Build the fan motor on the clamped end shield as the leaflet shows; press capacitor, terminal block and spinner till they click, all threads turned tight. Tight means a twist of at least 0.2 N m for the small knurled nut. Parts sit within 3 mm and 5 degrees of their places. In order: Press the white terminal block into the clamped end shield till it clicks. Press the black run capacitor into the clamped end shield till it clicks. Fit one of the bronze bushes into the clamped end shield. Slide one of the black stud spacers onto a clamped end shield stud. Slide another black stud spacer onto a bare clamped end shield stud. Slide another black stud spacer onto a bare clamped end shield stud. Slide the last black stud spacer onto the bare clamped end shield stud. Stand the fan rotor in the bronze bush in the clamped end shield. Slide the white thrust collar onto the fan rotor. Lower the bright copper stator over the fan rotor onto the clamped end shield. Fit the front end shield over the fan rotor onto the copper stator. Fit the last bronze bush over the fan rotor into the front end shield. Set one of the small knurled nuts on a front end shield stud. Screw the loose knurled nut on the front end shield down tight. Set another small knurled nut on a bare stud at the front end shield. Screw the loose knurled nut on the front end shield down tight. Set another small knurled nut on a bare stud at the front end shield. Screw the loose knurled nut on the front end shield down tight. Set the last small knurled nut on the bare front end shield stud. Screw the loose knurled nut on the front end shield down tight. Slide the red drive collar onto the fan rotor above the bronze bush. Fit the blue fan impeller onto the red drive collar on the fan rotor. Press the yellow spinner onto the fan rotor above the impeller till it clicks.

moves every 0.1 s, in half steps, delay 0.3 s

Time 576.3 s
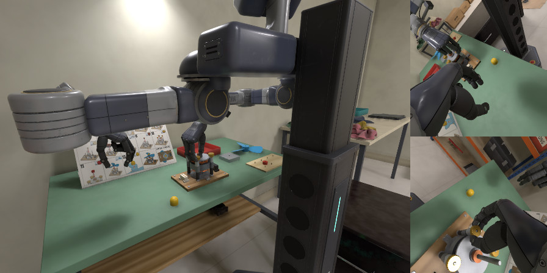C515 R490568423504599511428511431017t515528624i524560625m507560625r490540559l479540553e553518498 L428558388500600500404500471040t515481624i524426625m507426625r490460566l478461559e440511320

R503498499502528501500
hold
Rt503516496i499494498m499490496r500502499
Rt502512497i499496499m499492497
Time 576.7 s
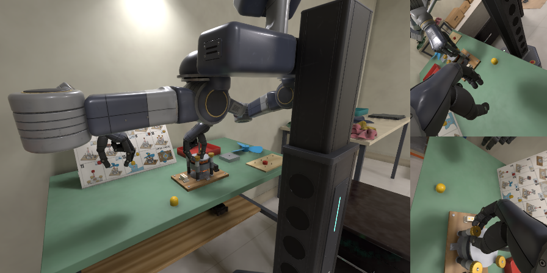C515 R490568424510599505401511490017t514528624i524560625m507560625r490541557l478541552e547535490 L428558388500600500404500471040t515481624i524426625m507426625r490460566l478461559e440511320

hold
R503498497
hold
Rt503514496i499495498m499491496
Rt503516496i499494498m499490496
